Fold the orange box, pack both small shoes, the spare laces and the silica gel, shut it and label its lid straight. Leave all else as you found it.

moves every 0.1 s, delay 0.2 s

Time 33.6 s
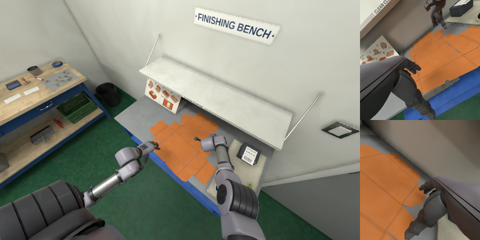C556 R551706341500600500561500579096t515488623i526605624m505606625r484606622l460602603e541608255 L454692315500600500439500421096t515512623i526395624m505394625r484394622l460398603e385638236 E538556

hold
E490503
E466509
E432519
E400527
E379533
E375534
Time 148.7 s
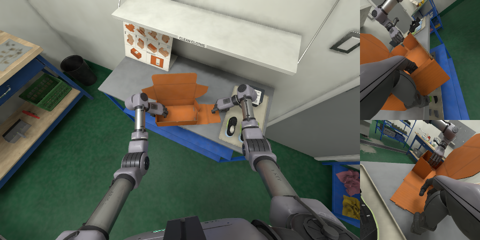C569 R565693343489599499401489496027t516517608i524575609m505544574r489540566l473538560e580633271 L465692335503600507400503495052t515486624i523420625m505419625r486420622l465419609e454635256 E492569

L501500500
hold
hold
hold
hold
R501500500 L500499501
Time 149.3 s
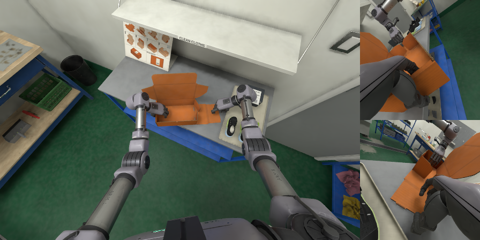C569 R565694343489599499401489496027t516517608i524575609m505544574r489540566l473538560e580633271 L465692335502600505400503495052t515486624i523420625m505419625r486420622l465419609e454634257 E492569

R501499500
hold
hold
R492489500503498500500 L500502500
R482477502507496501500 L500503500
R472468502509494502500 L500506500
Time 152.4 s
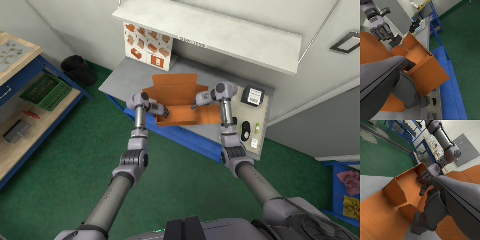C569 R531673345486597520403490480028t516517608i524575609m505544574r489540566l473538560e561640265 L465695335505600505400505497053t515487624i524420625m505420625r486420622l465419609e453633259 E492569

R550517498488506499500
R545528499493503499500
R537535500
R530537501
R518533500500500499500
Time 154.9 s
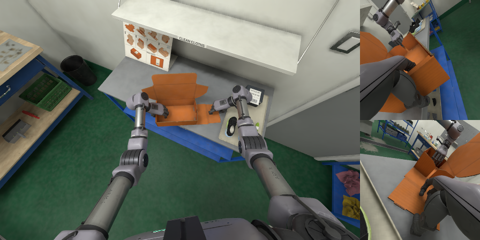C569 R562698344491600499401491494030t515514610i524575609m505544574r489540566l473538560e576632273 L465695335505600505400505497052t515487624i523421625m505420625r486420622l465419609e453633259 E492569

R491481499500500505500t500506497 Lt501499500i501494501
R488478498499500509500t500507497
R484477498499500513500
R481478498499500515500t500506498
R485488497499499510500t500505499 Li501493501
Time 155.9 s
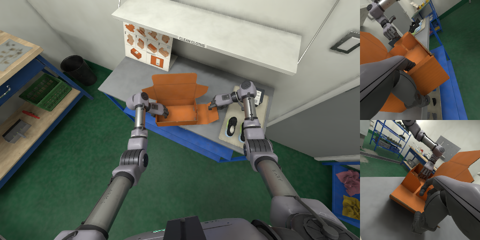C569 R555681344472596499404472494026t515519607i524575609m505544574r489540566l473538560e582633270 L465695335505600505400505497051t516486624i523420626m505420625r486420622l465419609e453633259 E492569

R518503500506502510500
R525514500506502511500t500500501
R524525501504502510500t500497501 Li500496501
R511525500503502507500
R498521499503502504500
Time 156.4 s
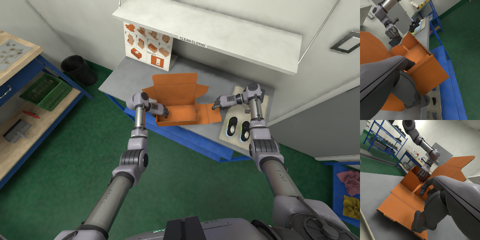C569 R561684344460592505408461494024t515521608i524575609m505544574r489540566l473538560e588630271 L465695335505600505400505496052t515486624i524418625m505420625r486420622l465419609e453633259 E492569

R486511498502501502500
R479499498501501501500
R471487497
R465477495
R459472495t502506498 Lt501499500
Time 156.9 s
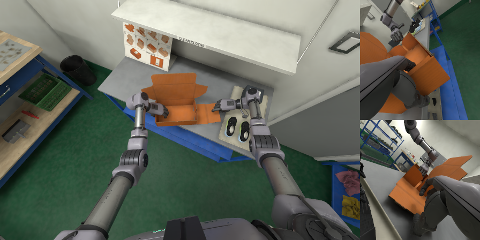C569 R561691345455588511411455495031t515514609i524575609m505544574r489540566l473538560e586629272 L465695336505600505400505497051t515487624i523423625m505420625r486420622l465419609e452633259 E492569

R453473493t503507498 Li501489501
R456474494t502505499
R462471496 Li501491501
R458474496 Lt500499500
R454481495
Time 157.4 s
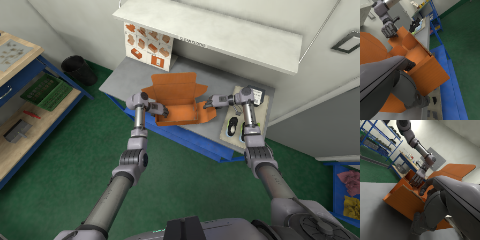C569 R542676343454588511411454495027t516518608i524575609m505544574r489540566l473538560e583638263 L465695336505600505400505496052t515487624i523421625m505420625r486420622l465419609e453633259 E492569

R453490494r500499500l500499500 Lt500498501i501489501
R458496494t500506500 Li501489501
R472500496r500499500 Li501488501
R484501497
R500497496t501512497r500498500
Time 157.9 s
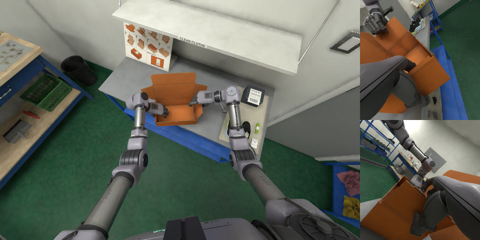C569 R520666342455588511411455494032t516513609i524575609m505544574r489541566l473538560e567642261 L465695336505600505400505496051t515486625i523422626m505420625r486420622l465419609e453633259 E492569

R516490496498499503500t501515496 Li501486500
R530482498t501515495l500499499
R538478499498500501500t501512496
R542481496496499501500t500505498 Lt500500499
R542484495495498503500t500501499r500501500
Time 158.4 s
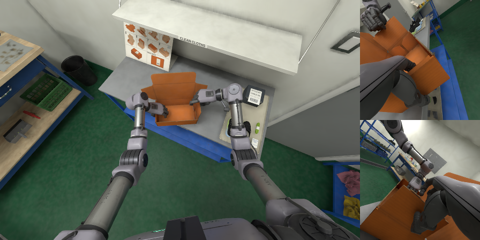C569 R524660342454588510411454494023t516521608i524575609m505544574r489539566l473537560e572641262 L464694336505600505400505496051t515486625i523420626m505420625r486420622l465419609e453633259 E492569

R540486495496498503500t499496501l500501500
R535489494496498503500t499493502
R520494496t500493502 Lt499501500i501487499
R508498498t500495502
hold
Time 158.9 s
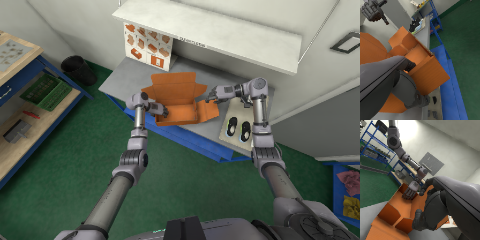C569 R544651339450587503413450494022t515522607i524575609m505544574r489540566l473538559e591634263 L464695336504600505400505496051t515486624i523420626m505420625r486420622l465419609e453633259 E492569

hold
hold
hold
R502501498 Li501488501
R503501497 Lt501501500
hold
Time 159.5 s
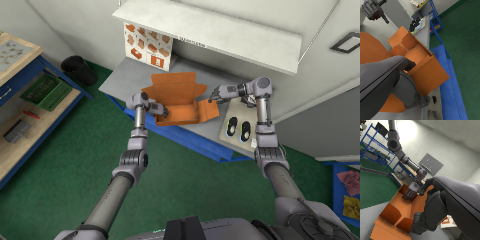C569 R545651339450586502414450494027t515518609i524575609m505544574r489540566l473538559e593633263 L464695336504600505400504496053t515487624i524419625m505420625r486420622l465419609e453633259 E492569

R503501498 Lt501500501
hold
R502501499
Ri500501501 Lt500499500
Rt500497506i500506508m500500507r500499503 Li501488501
Rt500488513i501516515m500505527r500499519l501497511
Rt500477514i502524513m500531546r499521547l500506534
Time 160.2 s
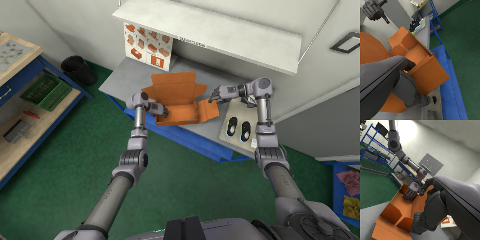C569 R546651339450586502414450494027t515518609i524576610m505544574r489540566l473538559e593633263 L464695336504600505400504496053t515487625i524420625m505420625r486420622l465419609e453633259 E492569

Rt500474508i502521506m500554541r496555551l494535548 Li501488500
Ri501510501m500550523r495561535l488561533 Lt499500499
Ri500503500m500529505r496546509
Ri500502500m500516500l494529497
Rr499509498l498511496
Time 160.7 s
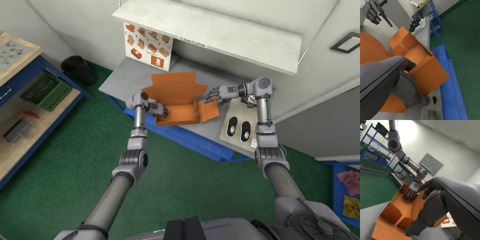C569 R546651339450586502414450494092t515490624i526604625m505590626r486585623l467568609e593633263 L464695336504600505400505496052t515487625i523420626m505420625r486420622l465419609e453633259 E492569

Rl498507497 Li501488499
R509504499500501500500t500502501i500497501m500496500r500498499l500499501
R525514500501503502500t500506501i499494500m500491499r501493500l501494503
R539522500502505503500t500509501i499491500m500489500r501490500
R544525500502506503500t500511501i499490500m500489500r501490500l501493503 Lt500500501
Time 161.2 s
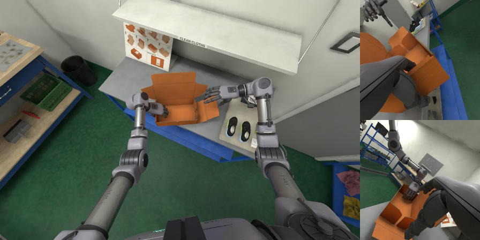C569 R547652339450586503414450495096t515488623i526603625m505605626r484605622l461600604e594633263 L464695336504600505400504496053t515487624i524419625m505420625r486420622l465419609e453633259 E492569

R544525501502506502500t500511500i499491499m500489500r501489500l502493502
R545526502502506502500t500507499i499490500m500489500r501489500l502491502 Li501488501
R537527501502505503500t500504499i499490500m500490500r501489500l501493501
R524534500501504505500t500506500i500495500m500495500r500495500l501495500 Li501489501
R506537498501502506500t500505500i500496500m500496500r500495500l501496500 Lt501499500
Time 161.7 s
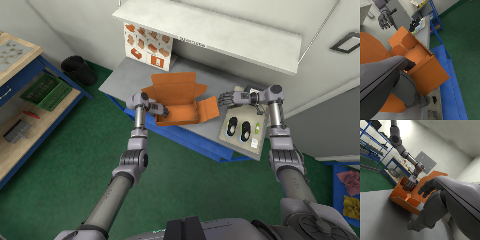C569 R569664341445583511417445502069t515503625i524587625m505587625r485589622l464587609e605629259 L464695336504600505400504496053t514487625i524419625m505420625r486420622l465419609e453633259 E492569

R485533497500501507500
R472524496499500507500t500504500m500499500r500498500l500499500
R467508496499500506500t500504500
R468497497499499504500t500502500i500499500m500499500
R468496496499498502500t500508500i500495500m500498500
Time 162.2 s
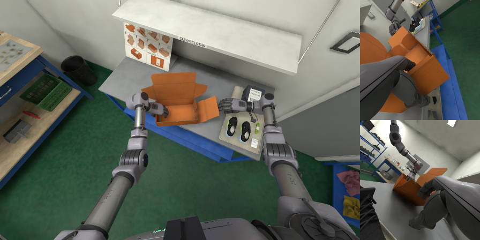C569 R567681340435575514425434504057t515509624i524581625m505580625r486581622l465581610e598629265 L464695336504600505400505496052t515487625i524419625m505420625r486420622l465419609e453633259 E492569

R469497498499496502500t500514498i499492499m500496499
R469499498499495503500t499501500i500501500m500501500 Lt500500499
R468498499499495503500
R469497497499494503500t500493501m500504501
R469495498499494503500
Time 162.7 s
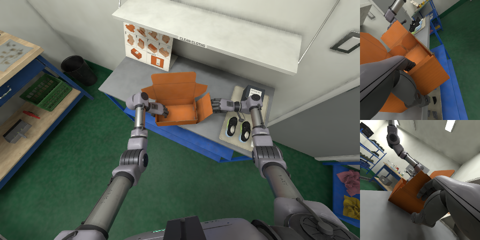C569 R548679340430571510429430502041t515521624i523575625m505578625r486581622l465581609e590635264 L464695336504600505400505496052t515486625i524420625m505420625r486420622l465419609e453633259 E492569

R469494498499495503500m500502500
R470495498499496503500
R474498499499497502500m500500499 Li501489501
R475501500500498497500i501508501m500501500 Lt500500501
R481502498501499488500i501509501
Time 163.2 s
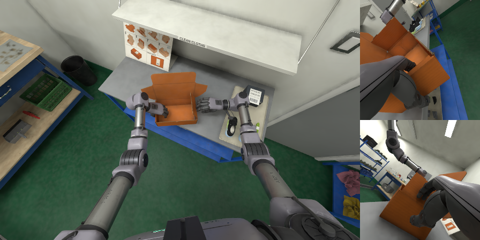C569 R531676339426567501433426496048t515514625i523573625m505580625r486581622l465581609e579636267 L465695336504600505400504496052t515487624i523420625m505420625r486420622l465419609e453633259 E492569

R488502497501500481500m500499500 Li501488500
R493503497501500478500
R493504498502500477500i500499500
R493505498502500476500i500497500m500500501
R495507498501500477500
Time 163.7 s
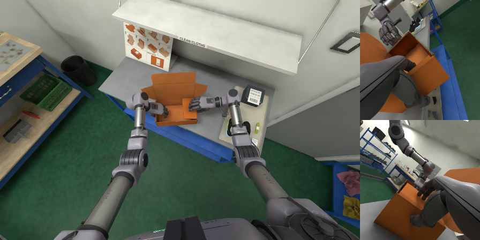C569 R522677339443582501418443494053t515514625i524583626m505580625r486581622l465581609e571640264 L465695336504600505400505496053t515487625i523420626m505420625r486420622l465419609e453633259 E492569

R497509498501500478500
R498512498501500480500 Lt499500499
R499515498501500484500
R500515498501500488500
hold
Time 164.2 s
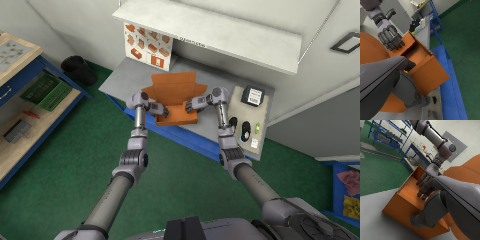C569 R520681339480598504402480493052t515513625i524580626m505581625r486581622l465581609e556642262 L464695336504600505400505496053t515487625i524419626m505420625r486420622l465419609e453633259 E492569

R502503498500500498500 Lt501500500
Li501489499
Rm500499500
R503502499502500500500t500502500r500497500l500498500
R504505500506500500500t500505500r500495500l501496500 Li501490500
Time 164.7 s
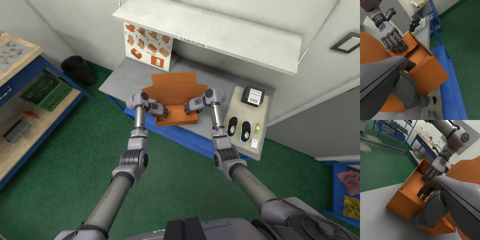C569 R520685339490599504401491493053t515513625i524581626m505581626r486581622l465581609e551642262 L464695336504600505400504496053t515487624i524419625m505420625r486420622l465419609e453633259 E492569

R504507501510501500500l501496500 Lt500500501i501490501
R505507502512501500500t500505500r500495500l501496500
R505506503513501499500t500501500i500499500r500495500l501496500
R505506503513501499500t500507499i500496500m500497500r500499500l500499500
R505506502512501499500r500501500
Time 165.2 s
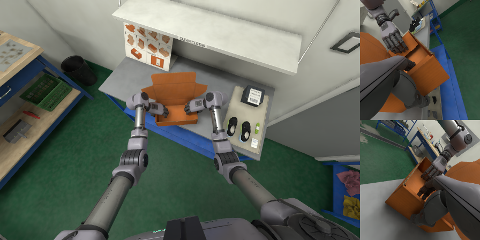C569 R521687340490598517401491492049t515517625i524582626m505580626r487576622l466576609e552644257 L465695336504600505400504496053t515487625i524419625m505420625r486420622l465419609e453633259 E492569

R505506502511501499500t500506499i500494500m500497500r500501500l500499500 Lt500499500i501491501
R505504501509501500500t500504499i500494499m500497499r500498500
R505503500t500504499i500494499m500497499l501497500
R506502500502500502500t500504499i500494499m500497499r500497500 Lt499499500
R506501500501500504500t500504500
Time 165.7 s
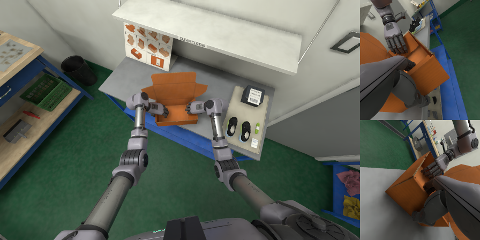C569 R522689343491592538401493492039t515524624i523579626m505577625r487574622l466574609e552648250 L465695336504600505400505496053t515487625i524419625m505419625r486420622l465419609e453633259 E492569

R507500499500500506500t500504500i500494500m500498500l500499500
R507499499500500508500t500504500i500494500m500497500r500499500l500499500 Lt500500499
R508499499499500509500t500506499i499493500m500496500r500498500l500498500
R507500498499500509500t500507498i499492499m500495499r500497500l501497500
R506499498499500509500t501508498i499492498m500495499r500497499l501497500 Li501492500
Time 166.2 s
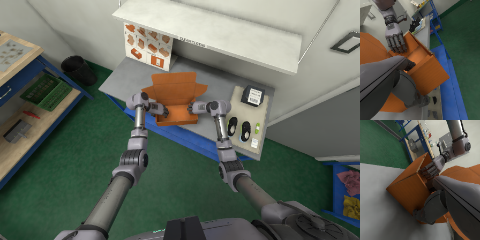C569 R524689344483590540402484492030t516530623i523575625m505574625r487571622l467572609e558648249 L465695336504600505400505496052t514486625i524419625m505419625r486420622l465419609e453633259 E492569

R506499498499500508500t501508498i499492498m500495499r500497499l501497500
R505499499499500506500t501508498r500497499 Lt501500501i501492501
Rt501509497i500493499m500496499 Li501493501
R502499499500500501500t501511497m500495499 Li501494501
Rt501512496i499493499
